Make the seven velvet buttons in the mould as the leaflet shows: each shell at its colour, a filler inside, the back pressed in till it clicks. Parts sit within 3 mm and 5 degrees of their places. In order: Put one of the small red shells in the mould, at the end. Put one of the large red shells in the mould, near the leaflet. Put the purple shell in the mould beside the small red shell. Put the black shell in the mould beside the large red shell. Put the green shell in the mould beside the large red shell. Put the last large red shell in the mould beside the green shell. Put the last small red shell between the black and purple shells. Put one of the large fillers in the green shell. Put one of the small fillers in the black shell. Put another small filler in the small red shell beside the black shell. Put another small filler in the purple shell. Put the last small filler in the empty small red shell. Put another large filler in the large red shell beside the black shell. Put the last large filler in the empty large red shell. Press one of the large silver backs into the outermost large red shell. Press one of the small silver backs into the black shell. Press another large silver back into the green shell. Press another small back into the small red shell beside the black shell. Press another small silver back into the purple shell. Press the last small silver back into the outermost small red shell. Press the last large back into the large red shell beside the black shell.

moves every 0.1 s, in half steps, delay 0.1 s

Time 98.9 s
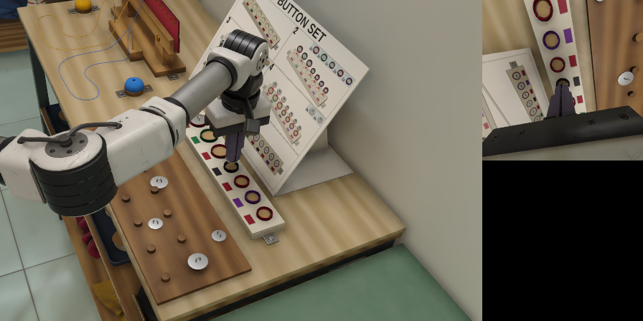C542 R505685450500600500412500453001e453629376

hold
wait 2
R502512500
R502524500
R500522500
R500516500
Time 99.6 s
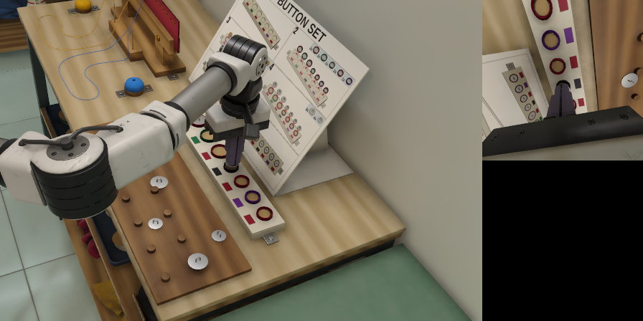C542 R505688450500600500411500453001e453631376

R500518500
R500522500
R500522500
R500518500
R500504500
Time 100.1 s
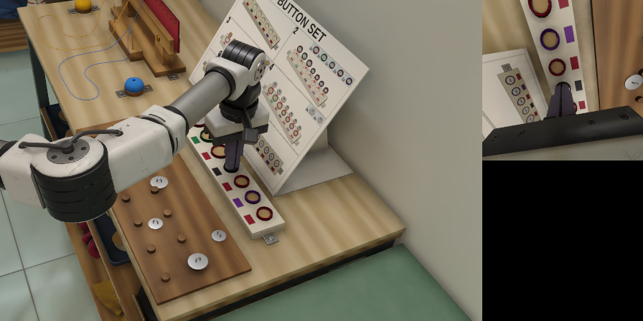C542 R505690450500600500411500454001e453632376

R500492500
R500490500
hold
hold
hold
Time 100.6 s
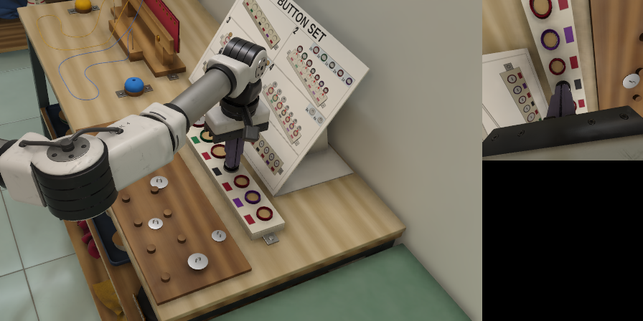C542 R505688450500600500411500453001e453631376

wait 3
R500504500
R498508500500500500511
R498508500
hold
hold
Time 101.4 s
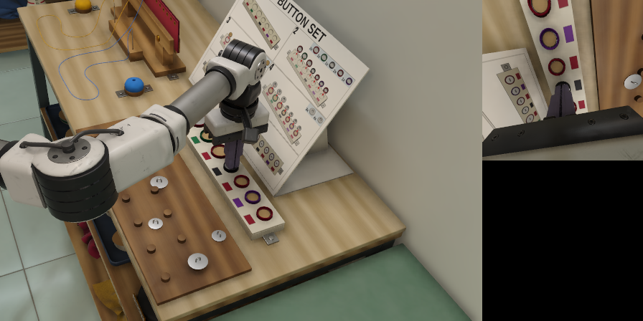C542 R505689450500600500411500454009e453631376

hold
hold
R500496500
R500482500500498500500
R496468499500496500500
R474472491500484500500
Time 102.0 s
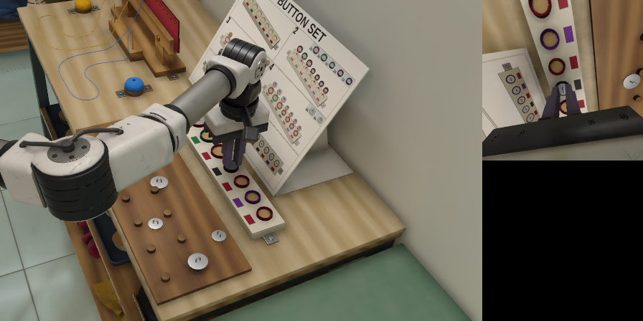C542 R505687450500600500412500453012e452630376

R452484485500470500497
R443494481500466500500
R441498480500466500500
R439502480500464500500
R439502482500464502500
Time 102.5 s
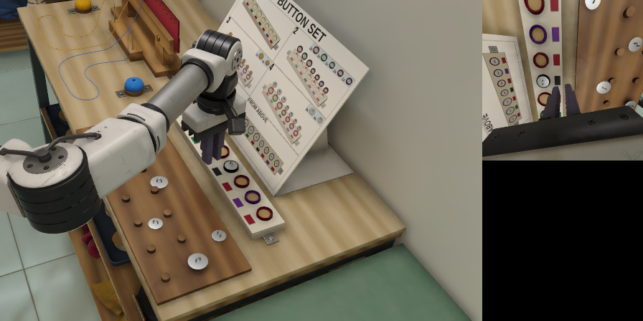C542 R491684445501600500428501430009e447628365

R441500482498466502500
R441502482498466502500
R441506482500466500500
R445510483500466500500
R461516488498470502500
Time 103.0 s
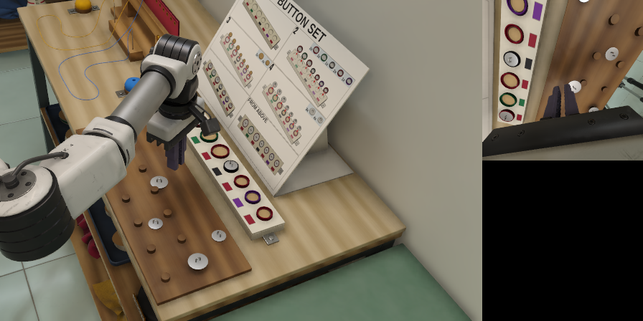C542 R475684440501600500455501411009e441630355

R478518492498478502500
R491512498500488500500
hold
R500500500
hold
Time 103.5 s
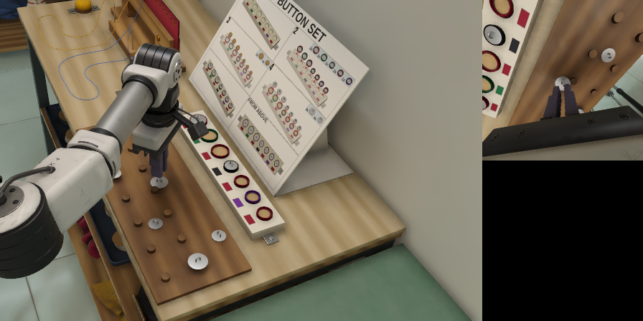C542 R471687439500600500468500405009e440632354

hold
R500512500
R500524500
R500526500
R500520500
R500512500
hold
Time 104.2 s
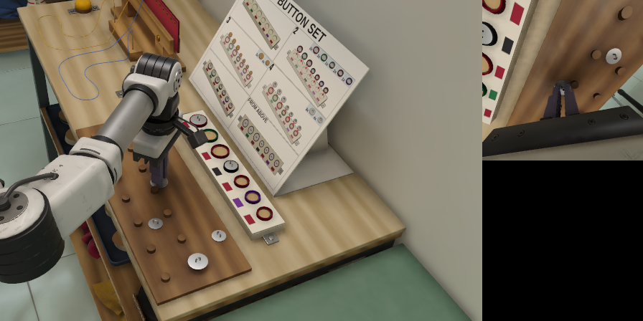C542 R471692439500600500468500405009e440634354

hold
R500500500500500500491
hold
hold
hold
R500496500
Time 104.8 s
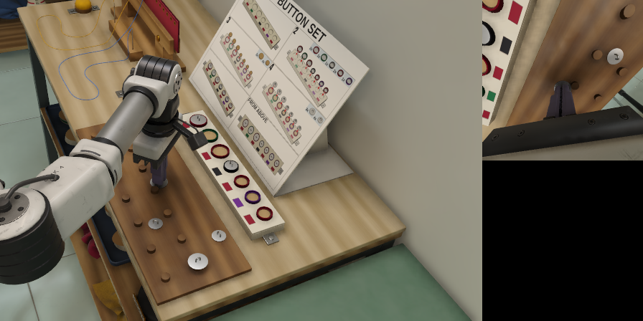C542 R471693439500600500468500405002e440634354

R500480500500502500500
R503464504500506500500
R514460520500516500500
R525464540500528502500
R534478554500534502500
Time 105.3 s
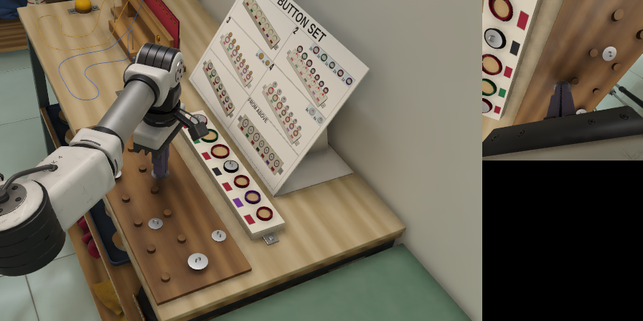C542 R473685442500600500460500408001e443629358

R539490559500536500500
R541496559500536498500
R539498561500534500500
R539500561502534500500
R539500561502534498500
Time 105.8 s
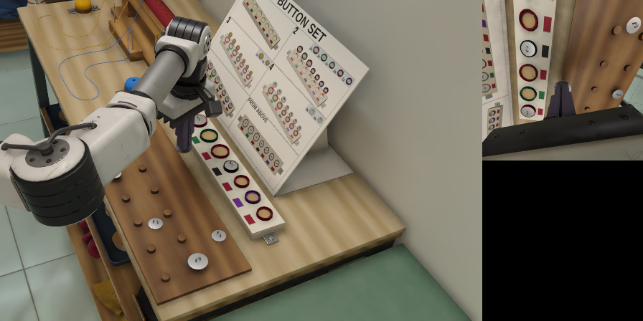C542 R483683458499600499432499427001e452627376

R539500559502534498500
R536502554500534500500
R527504541500530500500
R518506527500522500500
R509504512502512498500
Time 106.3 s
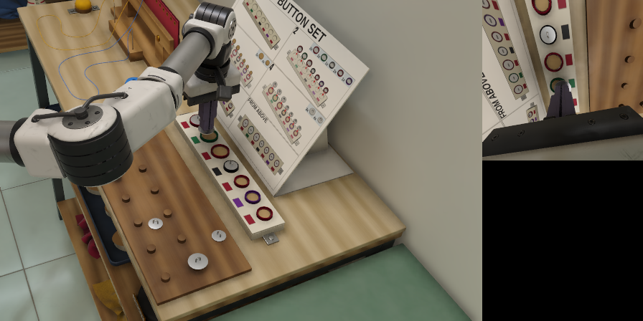C542 R492684472499600499413499451001e456627390

hold
hold
hold
hold
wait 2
R500512500
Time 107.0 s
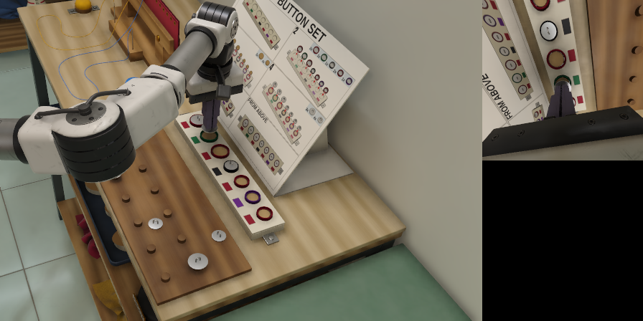C542 R493684472500600500411500454001e456627390

R500524498
R500524498
R500518500
R500518500
R500522500
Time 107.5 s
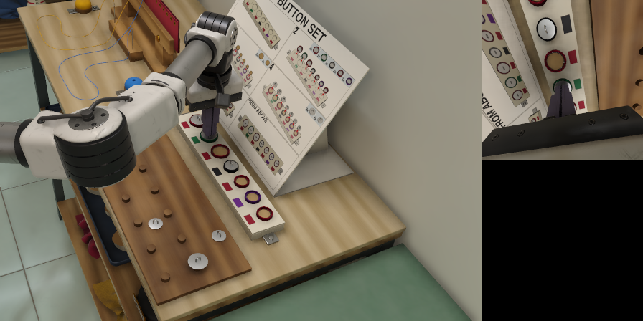C542 R493689472501600500411501453001e457629389

R500522500
R500516500
R500504500
R500492500
R500490500
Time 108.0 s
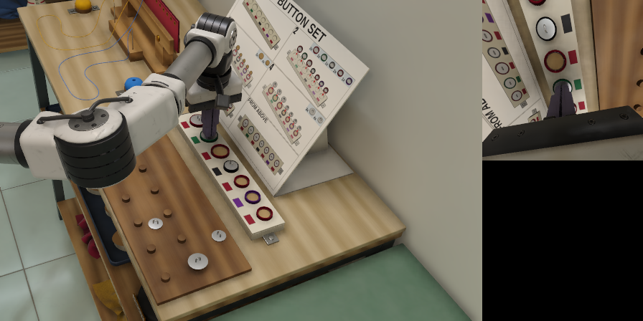C542 R493689472500600500411500453001e457629389

R500492500
hold
hold
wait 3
R500504500
R500508500500500500511
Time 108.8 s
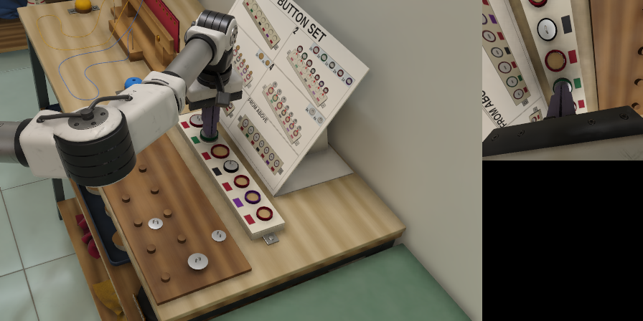C542 R493688472500600500411500454001e457629389

R500508500
hold
hold
hold
hold
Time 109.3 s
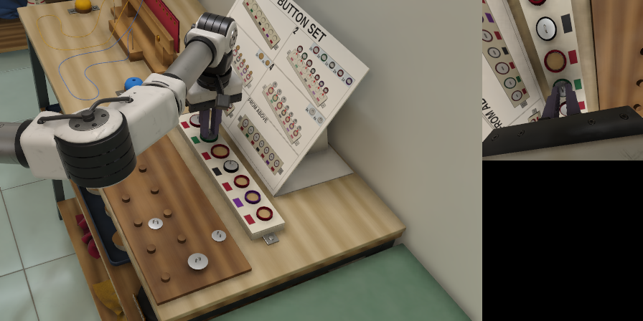C542 R493689472500600500411500453012e457629389

R500496500
R500480500500498500500
R495466497500494500500
R471472479500482500500
R447486462500470500500
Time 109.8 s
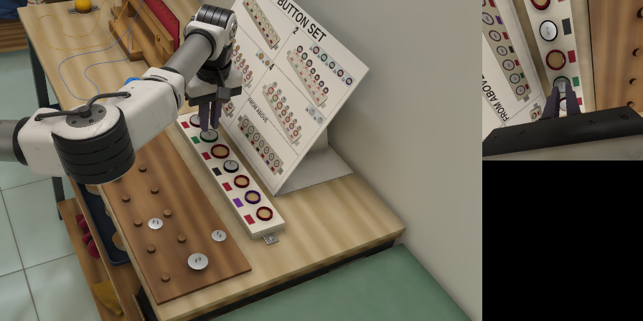C542 R490684471500600500415500448012e455627387

R437494454498464500500
R437500452498464500500
R437502452500464502500
R435502452500462502500
R435500452498462500500
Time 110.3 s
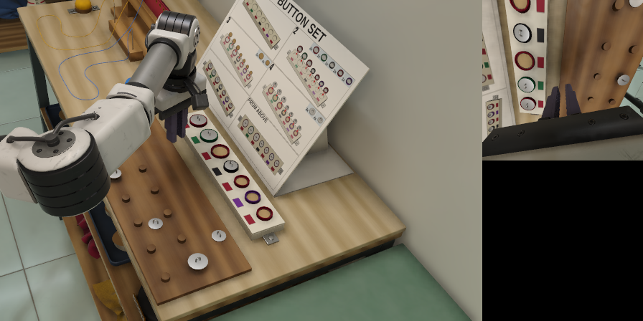C542 R473683458500600501437501422012e449626370

R435500452498464500500
R435502454498464502500
R437502454498464502500
R440502455500464502500
R444504458500464500500
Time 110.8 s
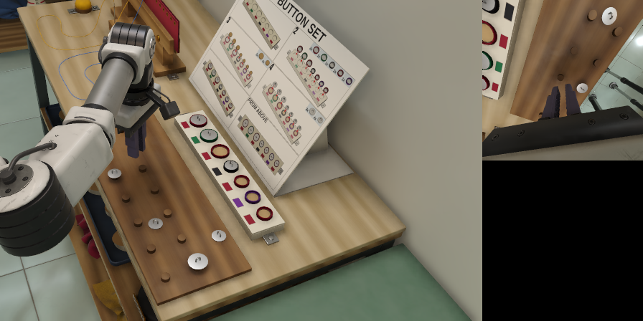C542 R456683445500600500468500405012e440628356

R459508470498470500500
R476508483498476502500
R488506492500486502500
hold
hold
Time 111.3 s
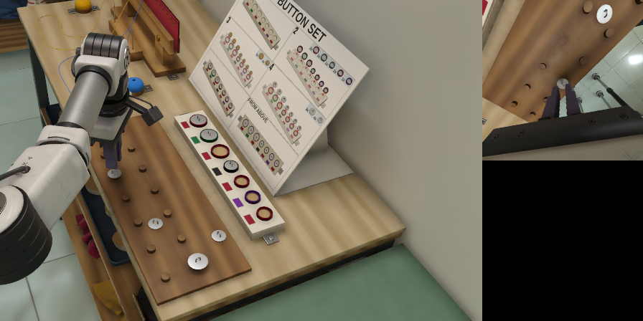C542 R450685440500600500485500401012e437631351

hold
hold
R500512500
R500526500
R500528500
R500520500
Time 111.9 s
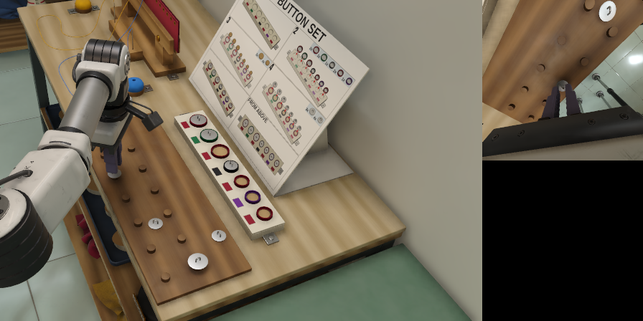C542 R450689440500600500485500401012e437633351

R500510500
hold
hold
R500500500500500500488
hold
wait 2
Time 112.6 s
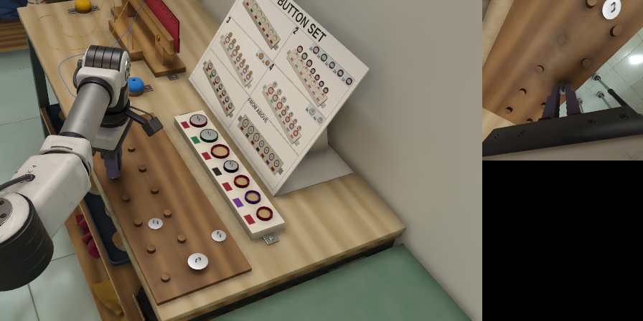C542 R450690440500600500485500401010e437633351

hold
hold
R500498500
R500480500500502500500
R506464501500506500500
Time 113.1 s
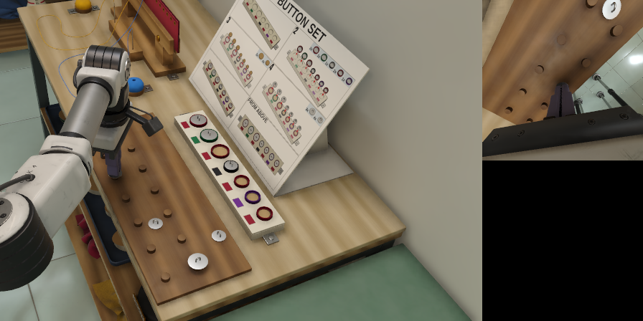C542 R450690440500600500485500401001e437633351

R537464501500518500500
R569476500500530500500
R587488498500536500500
R592496499500536500500
R592498499500536500500
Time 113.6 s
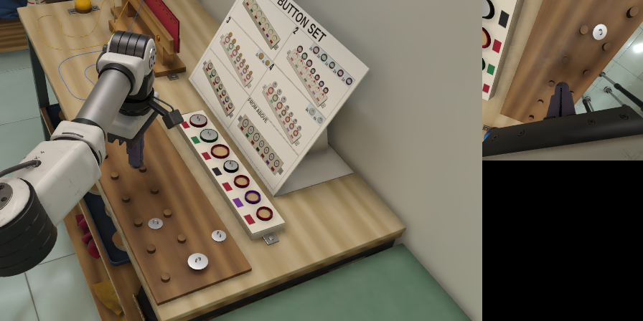C542 R465683440499600500462500407001e440629355

R592498499500536498500
R592500499500536498500
R592500499500538498500
R594500499500538498500
R592500499502536498500
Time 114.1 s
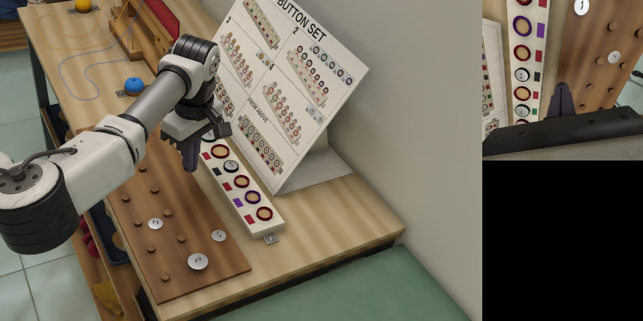C542 R490683440499600500433499426001e446628364

R584502499502536498500
R573502499500536500500
R553506501500530500500
R533508501500522498500
R515506501500512498500
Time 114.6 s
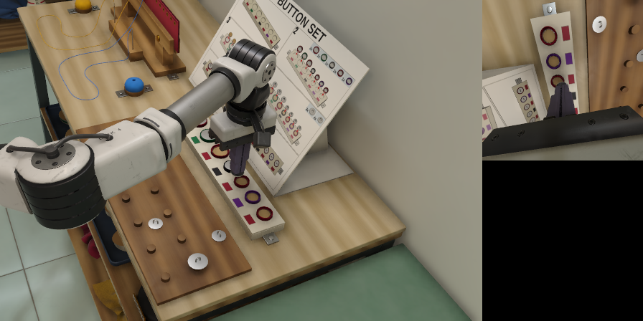C542 R509684440499600500413499450001e451629372

hold
R500500500
hold
hold
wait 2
R500514500
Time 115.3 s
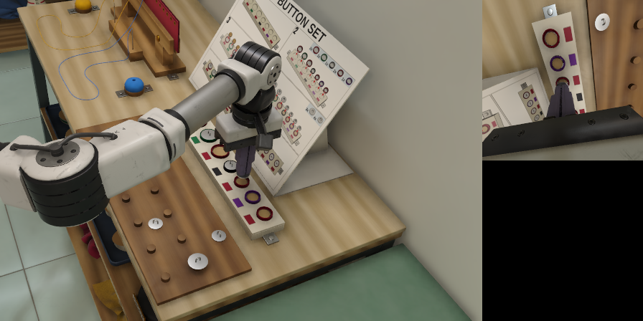C542 R510684440500600500412500453001e451629372

R500524500
R500524500
R500518500
R500518500
R500522500
